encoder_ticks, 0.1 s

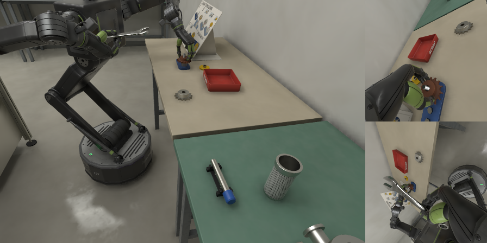R joints 84 99 -68 112 -26 76 -86, 330 -277 1103, -4 99 15, 31 15 -94, 1, tips 16 37 125, 24 54 126, 6 54 125, -10 43 55, -22 42 50. L joints 113 48 -112 123 66 -59 67, 457 132 912, -1 -1 -100, -96 29 0, 40, tips 15 -18 124, 24 -73 125, 5 -73 125, -10 -41 58, -21 -40 52. Torso joints 326. Base. Camera 793 -919 1325, -23 75 -61, 94 33 4
3000,3173,1275,3325,1756,2908,1067,1,16,37,125,24,54,126,6,54,125,-10,43,55,-22,42,50,3335,2599,771,3453,2802,1377,2813,40,15,-18,124,24,-73,125,5,-73,125,-10,-41,58,-21,-40,52,326,0,0,2048

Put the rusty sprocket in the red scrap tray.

2999,3174,1274,3326,1756,2907,1065,0,18,51,120,21,43,122,6,49,122,-10,43,56,-22,42,51,3358,2600,768,3453,2823,1376,2805,25,16,-40,120,23,-62,123,5,-62,122,-10,-41,56,-21,-41,52,327,0,0,2048
